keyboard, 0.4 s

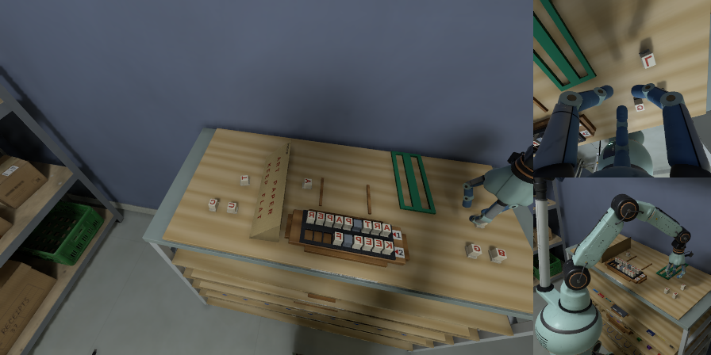R 526 534 319, -1 100 1, 43 1 -90, 31, tips 0 -23 146, 21 12 146, -20 11 146. Base. Camera 1489, 0 78 62, 100 0 0

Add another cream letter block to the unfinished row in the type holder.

> d56 f6 w7 e4 x1
